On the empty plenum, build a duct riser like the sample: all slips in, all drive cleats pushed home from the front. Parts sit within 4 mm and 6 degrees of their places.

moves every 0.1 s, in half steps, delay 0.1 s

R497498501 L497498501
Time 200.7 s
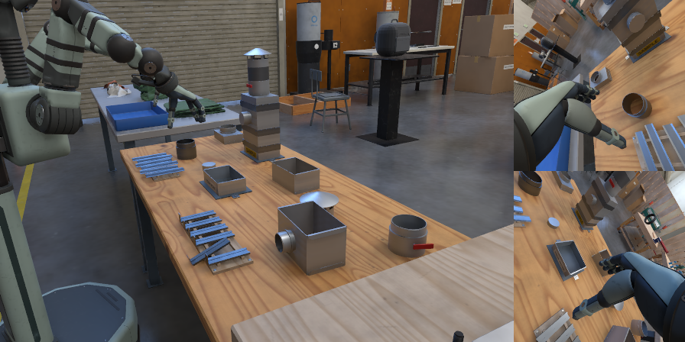C519 R448557533500600500568500573081t513490603i518589604m503590605r489590602e380477534 L407563653501600499431500427081t513510603i518411604m503411605r489410602e323491627

hold
Li501500500r500509501
Lm501500500r500536496
Li502500500m502500500r502554473
Lr502546457
Lr502524461
hold
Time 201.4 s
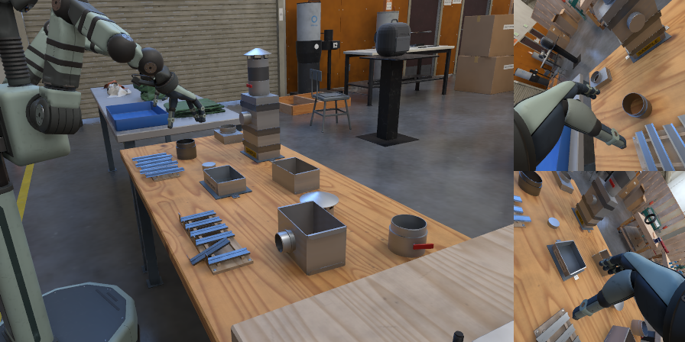C519 R448557533500600500568500573081t513490603i518589604m503590605r489590602e380477534 L407563653500600500431500427081t513510603i519411604m505411605r491462580e323491627

Lr500501493
Lr500500496
Lr500499496
Ri501500500r500491501
Rm501500500r500464495
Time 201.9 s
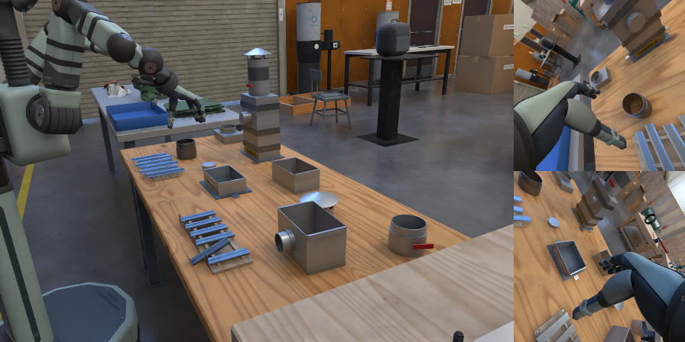C519 R448557533500600500568500573081t513490603i518589604m503590605r489590602e380477534 L407563653500600500431500427081t513511603i520411604m505411605r491467557e323491627

Ri502500500m502500500r502446473
Rr502455456
Rr502477459
hold
Rr500500493
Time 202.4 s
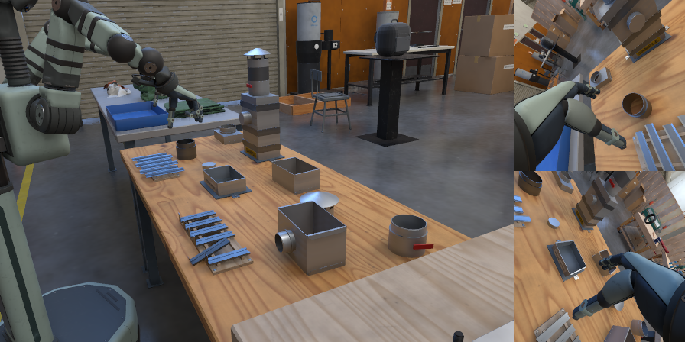C519 R448557533500600500568500573081t513490603i520589604m505590605r491534564e380477534 L407563653500600500431500427081t513511603i520411604m505411605r491466556e323491627

Rr500500497
R496492500 L496494500
R496480500e502482501 L496480500e502484501
R498462499e503464499 L497462498e503466499
R498452499e503458499 L498452499e503458499
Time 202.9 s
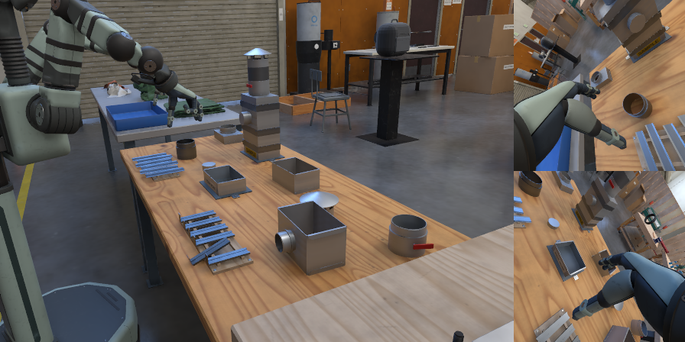C519 R448555533499600500568500573081t513489603i520589604m505590605r491533556e380475534 L407561653500600499431500427081t513511603i520411604m505411605r491466556e323489627

R496450500e499458502 L497450501e501460498
R497454501e499460502 L497454501e501460498
R497462501e504462500 L497464501e503464502
R497478501e511470502 L497480501e507474504
hold
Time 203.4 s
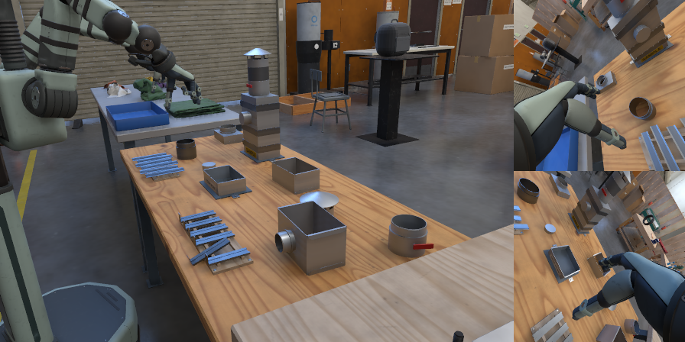C519 R448543533500600500568500573081t513489603i520589604m505590605r491533556e379463534 L407549653501600500431500427081t513511603i520411604m505411605r491466556e323478626

hold
hold
hold
hold
B500497497
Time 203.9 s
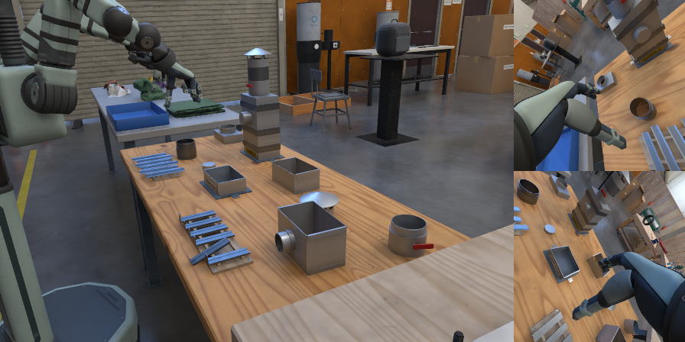C519 R448542533500600500568500573081t513489603i520589604m505590605r491533556e380462535 L407548653500600500431500427081t513511603i520411604m505411605r491466556e323476627

B500488488
R499500497 B500476476
B499465466
B499456458
B498449451
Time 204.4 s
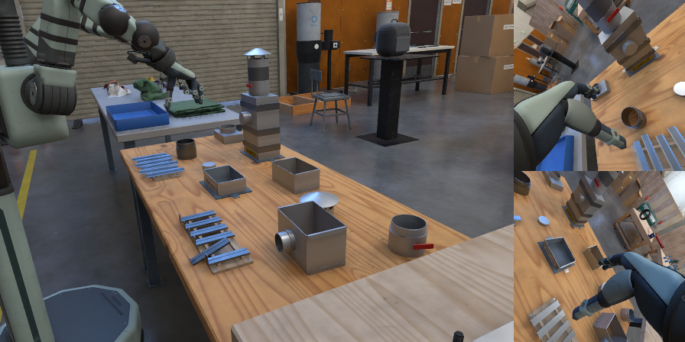C519 R451541522500600499572500570081t513489603i520589604m505590605r491533556e386462523 L416548644501600499428500431081t513511603i520411604m505411605r491466556e335476619

B498446448
B498447448
B498449450
L493498503 B498454454
B499461461
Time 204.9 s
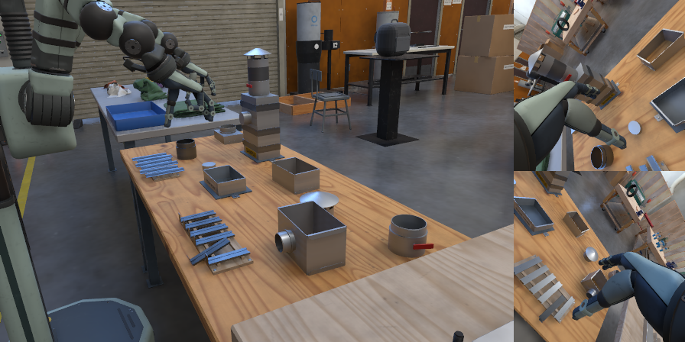C519 R463543468499600500585500553081t513489603i520589604m505590605r491533556e398462487 L454548595500600500415500447081t513511603i520411604m505411605r491466556e366476591

B499471471
B500482482
hold
hold
hold
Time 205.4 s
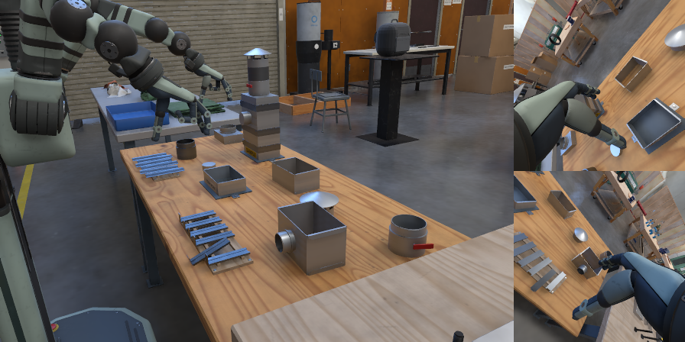C519 R464543443500600501589500545081t513489603i520589604m505590605r491533556e400461470 L467548570500600500410500456081t513511603i520411604m505411605r491466556e379476576

hold
hold
hold
hold
hold
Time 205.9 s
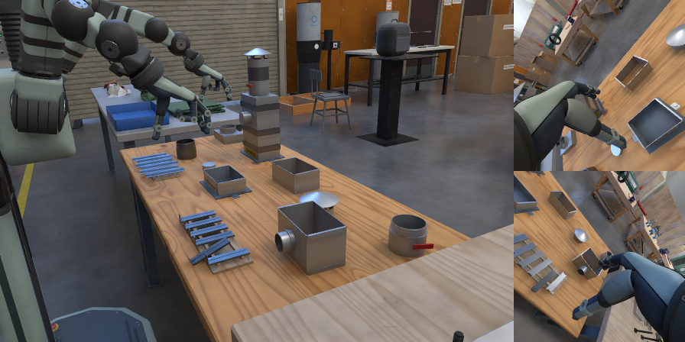C519 R464542444500600500589500545081t513489603i520589604m505590605r491533556e401462470 L467548571500600499410500456081t513511603i520411604m505411605r491466556e379476576

R495498508500500500500i500499501 L492500505500502500500i500502501
R488508523502504508500t500503501i500494501m500496500e519506526 L479512503500510500500t500497501i500506501m500504500
R479518544506506516500t500507501i500490501m500493500e537514557 L463524505500518500500t500493501i500510501m500507500
R472526565507508523500t500510501i500489500m500490500e546524577 L446534510500526500500t500490501i500511500m500510500
R466532583509512530500t500511501m500489500e538528581 L434542515500532500500t500489501i500511500m500511500
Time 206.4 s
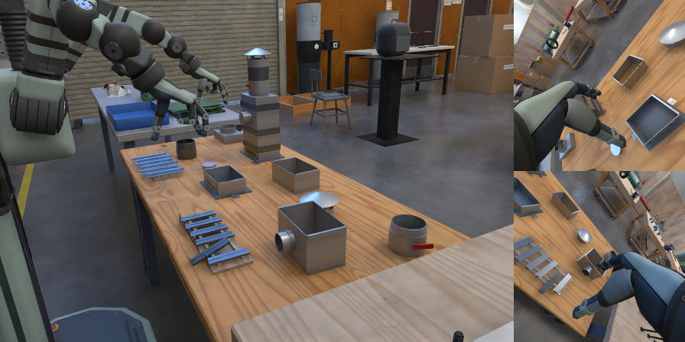C519 R462545449493600503590505543080t513492604i520583606m505586605r491533556e404463476 L463551572500600500407500463080t513508604i520417606m505414605r491466556e377475580

R463534591511514531500t500511500i500494499m500489500e520524572 L426548515498536499500t500489500i500511500m500511500
R463536591511514531500t500511500i500493500m500488500e506518558 L428550513497538501500t500489500i500511500m500512500
R466536590510512533500t500511500i500490500m500488500e497514546 L435548513499538502500t500489500i500511500m500512500
R472536589512514534500t500511500i500489500m500488500 L443548518500538500500t500489500i500505500m500511500
R479534589510514533500t500510500i500488500m500489500 L456548524500538500500t500491500i500504500m500505500
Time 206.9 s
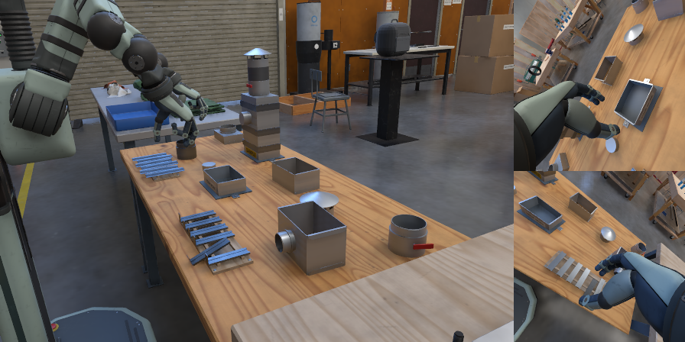C519 R452553471468594513590526534052t513507605i520572605m505571605r491533556e408469495 L447563575500600499400500492050t513493605i520432605m505429605r491466556e367475597

R480536591509514534500t500510500i500488500m500489500 L464550530499538502500t500497500i500502500m500504500
R482536591507514533500t500510500i500495500m500495500e507514519 L471550534499538502500t500497500
R483534589508516531500t500503500i500495500m500495500e509510508 L476548534500538500500t500495499i500504499m500504499
R482532588508516531500t500504500m500498500e515506498 L477546535500538500500t500499500i500501500m500501500
R482536588508516531500t500505498i500496499m500496499e525508490 L477546535500538500500
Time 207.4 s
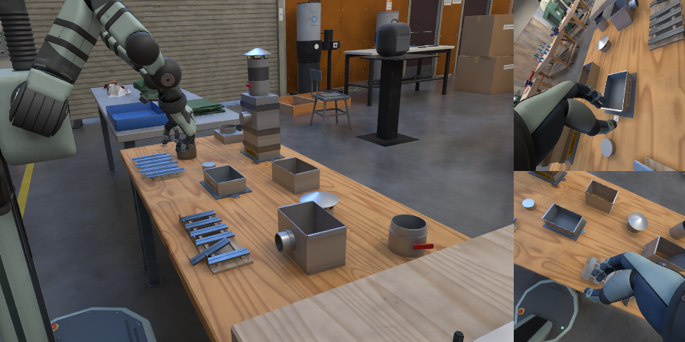C519 R445564499440576527580554525022t513522605i520557605m505556605r491533556e410473502 L436578584500600499405500531032t513483605i520439605m505438605r491466556e362484614

R483536589510516533500t500501500i500499500m500499500 L477548535500538500500
R483536589510516533500t500501500 L480548535500538500500i500499500
R481538590508516531500e541530503 L480548535500538500500
R481538590507516530500m500501500e541530495 L479548536500536500500
R479540589506520528500 L479548536500536500500
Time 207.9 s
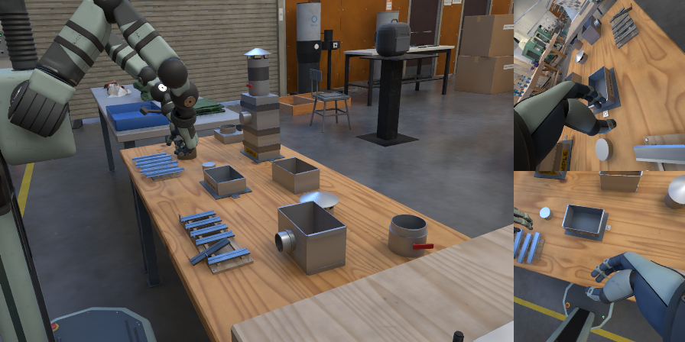C519 R440572523426554540564574520018t513524605i520554605m505554605r491533556e419478502 L431590593499600500420500560032t513483605i520439605m505439605r491466556e361495623

R476544589504524524500 L480546535500538500500
R472548589501528520500 L478544534500536500500
R471550586498532515500e514532526 L480544532500534500500
R471552579495534511500e513526518 L484534525501528498500
R472548570493532507500e514524511 L489524517501520498500
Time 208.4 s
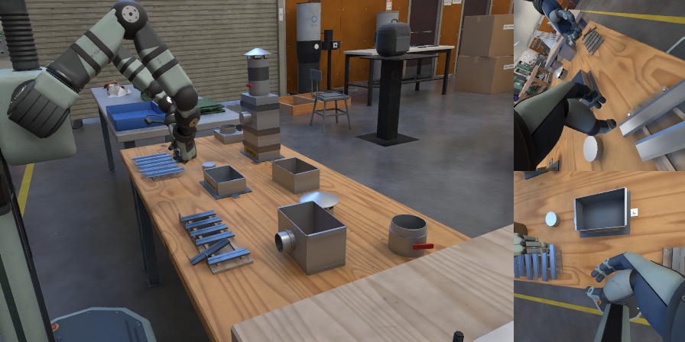C519 R433585551428533560547588508018t513524605i520555605m505555605r491533556e426488507 L425605604499600500448500586032t513483605i520438605m505439605r491466556e366505626

R474538555494526506500e512520508 L495512508500510500500
R482526539496520502500e506518513 L496504502500504500500
R492516521497512501500
R496506507
hold
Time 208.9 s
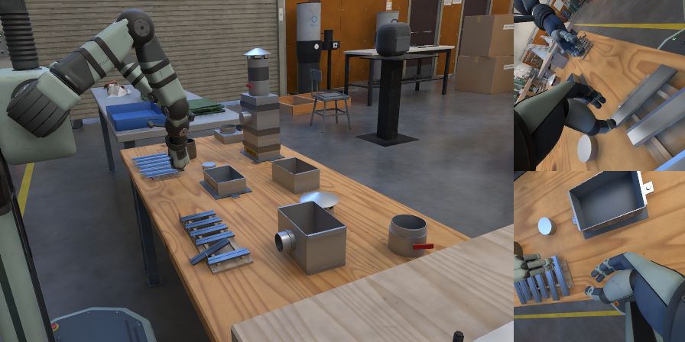C519 R428595566440533573543590494018t513524605i520555605m505555605r491533556e427492510 L423609607500600500457500590032t513483605i520438605m505439605r491466556e368507626

R499498497500500500500
hold
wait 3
R498498496 L498498496
hold
R498498496
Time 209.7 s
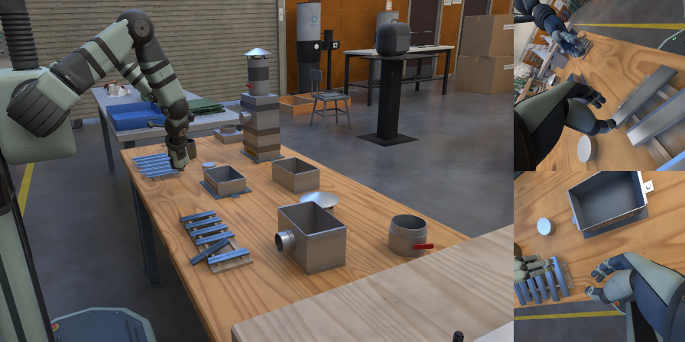C519 R428595566441533573542590493018t513524605i520555605m505555605r491533556e427492511 L423609607500600500457500590032t513483605i520438605m505439605r491466556e368507626

L499498497
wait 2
L495510497
L492522497
L493532500502498501500
L496538500
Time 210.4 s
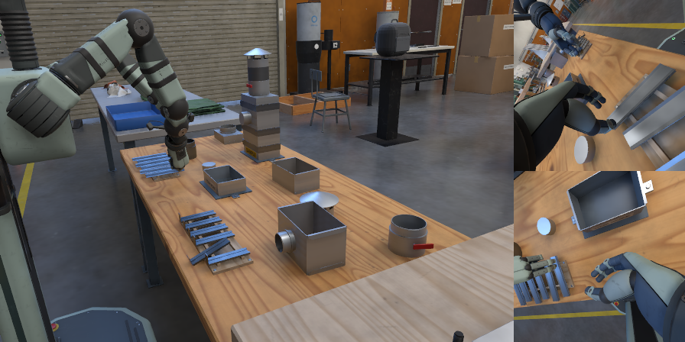C519 R428595566441533573542590493018t513524605i520555605m505555605r491533556e427492511 L422611607500600500457500590032t513483605i520438605m505439605r491466556e368509627

L497532498
L498520499t500497500i500502500m500502500
L499508497t500494500i500505500m500505500
L498502496
Lt500494500i500505500m500505500
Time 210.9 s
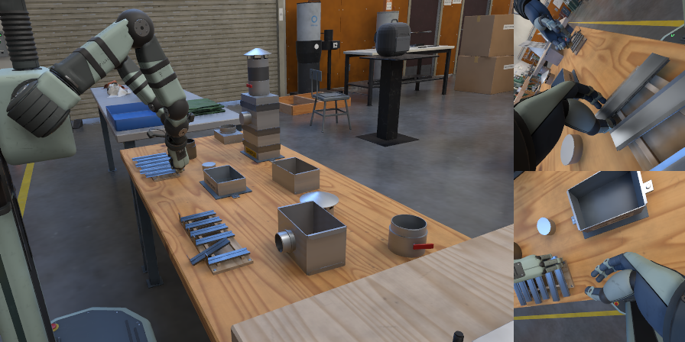C519 R428595566441533573542590493018t513524605i520555605m505555605r491533556e427492511 L422619607499600500456499590028t513481605i520440605m505440605r491466556e371514627

Lt500499500i500505500m500501500
Lt500498500i500501500
Lt501491497i500503499m500504498r500500499
Lt501482495i499506498m500507497r500500497
Lt502478493i499509497m500510496
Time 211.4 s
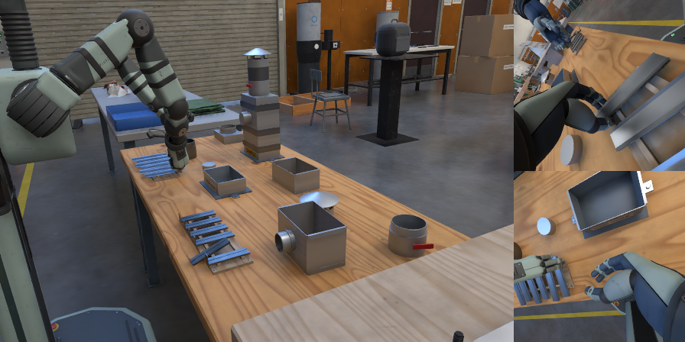C519 R428595566441533573542590493018t513524605i520555605m505555605r491533556e427492511 L422619607500600500456499590023t513479605i520444606m505443605r491466555e371514627

L499496497t502480493i499510497
L499482497m499510496r500500498
L499464497r500500498
L503448492498498496500t502481494r500500498
L511438483495494492500r500500498
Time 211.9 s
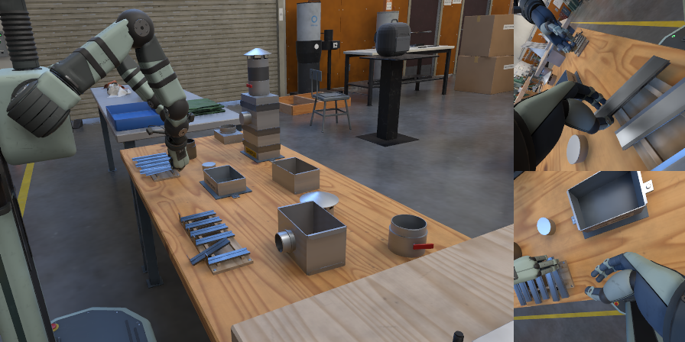C519 R428595566441533573542590493018t513524605i520555605m505555605r491533556e427492511 L422615607500600500456499590020t513477604i520444605m505444605r491466552e369511627

L519442470493488486500
L528452461488484478500m500509497r500499498e466496516
L531456456487482475500e467506519
L531456456487482475500e474506514
L530458457489484476500i498510497r500499498
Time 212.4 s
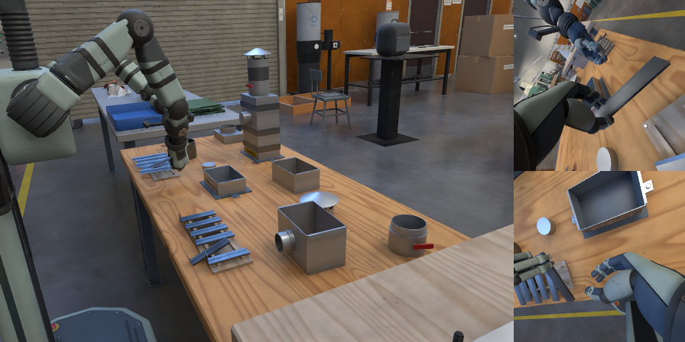C519 R428595566441533573542590493018t513524605i520555605m505555605r491533556e427492511 L429600598518598492446517583020t513477604i520444605m505444605r491466549e360506629

L529462459489486476500
L522470466490488482500
L513478475493490488500
L508486484497494493500
L504492490498498496500
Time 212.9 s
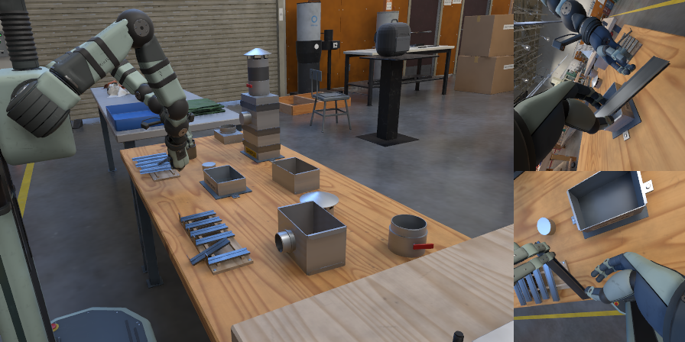C519 R428595566441533573542590493018t513524605i520555605m505555605r491533556e427492511 L436591589535593488441532574020t513477604i519444605m505444605r491465547e357507631

hold
hold
hold
R490504505503500502500e510508495
R479508515505500503500e517514492
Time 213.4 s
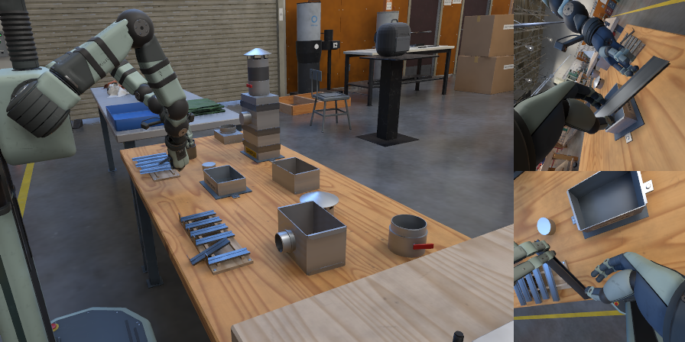C519 R428595566441533573542590493018t513524605i520555605m505555605r491533556e427492511 L437591589536592487441534573020t513477604i519444605m505444605r491465547e357507632

R474508522e511516502
R473510523503500502500e500514514
R478508519e496514517
R484506514t500502500i500498500m500498500e497508512
R491502506t500505500i500495500m500495500e498504506 L499498497
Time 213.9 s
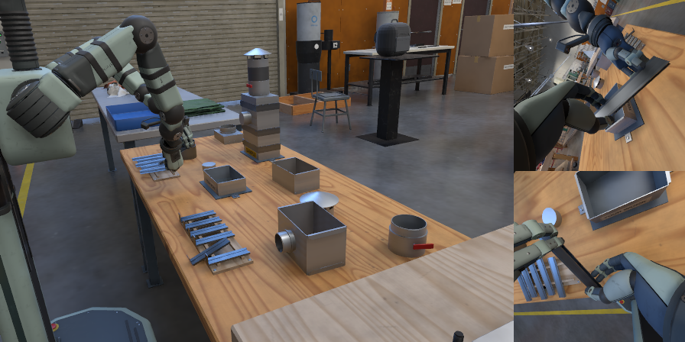C519 R421597572440530574540591496018t513524605i520555605m505555605r491533556e429496512 L437591589536592487441534573020t513477604i519444605m505444605r491465547e357508632

Rt500505500i500495500
Rt500505500i500494500m500495500
Rt500505500i500494500m500495500
Rt500505500i500494500m500495500
Rt500505500i500494500m500495500
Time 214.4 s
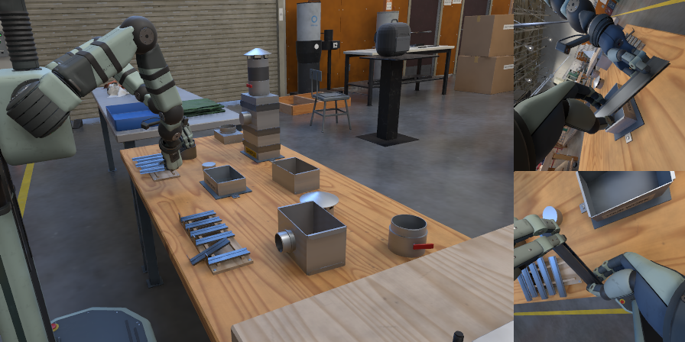C519 R421598573440530574540591496004t513531605i520547606m505548605r491533556e428496513 L437591589536592487441534573020t513477604i519444605m505444605r491465547e357508632

Rt500501500i500498500m500495500
Rt500506497i499496498m500498498
Rt501512495i498494497m500496497r500500498
Rt502518493i498494497m500496497
Ri499495497r500500497 Lt501485496i499508498m500507498r500499500
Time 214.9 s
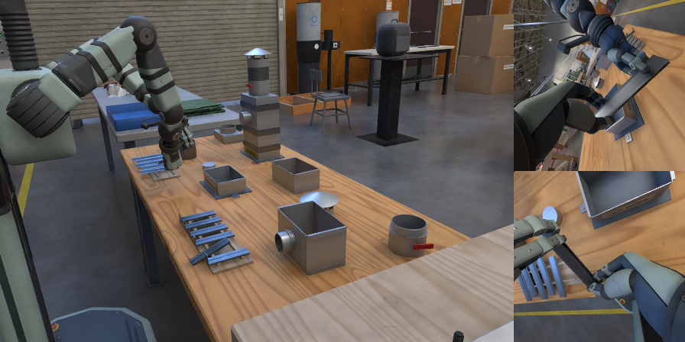C519 R421598573440530574540591496000t513531605i519543606m505544604r491533555e428496513 L437591589536592487441534573020t513477604i519444605m505444605r491465547e357508632

Rt502517494i499495497 Lt500495499i500503500m500502500
Rt502515494i499495497m499497498r500500498 L498498499t500501500i500499500m500499500r500501500
Ri499495497r500500498 Lr500501500
Li500499500m500499500
Ri499495497r500500498 Lt500500499i500499500m500499500
R501502498501500498500 L498494496t500501500i500499500m500499500
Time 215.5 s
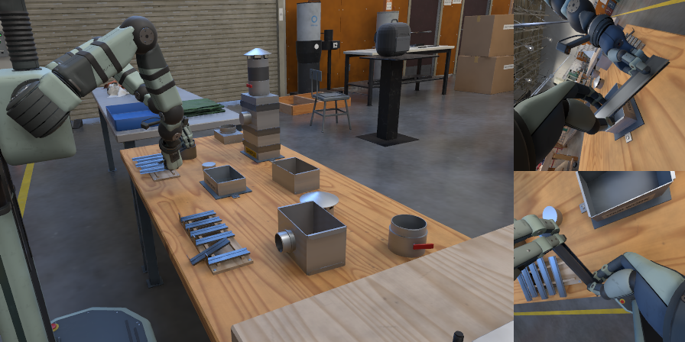C519 R421598573440530574540591496000t513531604i520543606m505544604r491533551e428496513 L437591589536592487441534573024t513479605i520443605m506443605r491465547e357508632

R509512496500500496500i499495497r500501498 L491480499t500504500i500496500m500496500
R519522493497496493500 L485466505502500501500t500504500i500497500
R533514493495490485500e508508498 L476462518504506505500r500500501
R544500495492486476500i498495497m500497499r500501498e504494490 L467470533507512512500m500499500r500501504
R550492496489484472500e501488487 L464498548510518518500r500502505
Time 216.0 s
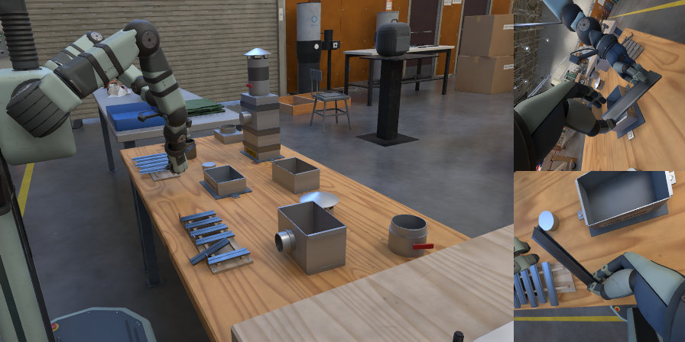C519 R425601572439535572546589496000t512531604i520543606m505544604r491534549e429498513 L434585591535593488442532575031t513483604i520439605m506439605r491465547e352503631

R553490496491482470500e496488495 L463532557512522522500r500501505
R556490498491480470500e491490504 L467556559514522523500r500500505
R554492497489480469500e493494503 L469568556514520523500i500499500
R553492496489482469500e494496501 L468572553512520522500
R551490495492482469500e497498501 L470568547511520519500
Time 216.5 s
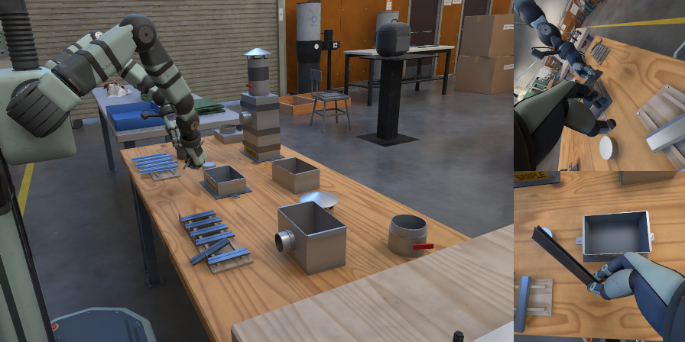C519 R442600571442561554572570499000t512531604i519543606m505545604r491535547e428495512 L422597608512599494454510588032t513483604i520439605m506438605r491466555e355502630

R551492495490482467500e495500508 L476554537509516515500
R553492496489482469500e494502510 L484538525508510510500
R553492496489480469500e502506504 L489520514506504506500
R551492495491482470500e507508500 L494508506502502504500
R550492496491482470500e504510505
